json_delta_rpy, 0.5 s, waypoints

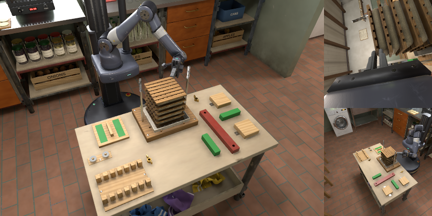R 544 232 227, 77 -64 4, 2 -3 -100, 10. Base. Camera 1510 -292 1055, -64 31 -70, 42 91 1

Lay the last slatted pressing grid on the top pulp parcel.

{"arm": {"position": {"x": 0.3, "y": -1.5, "z": 0.4}, "grip": 0.18}}
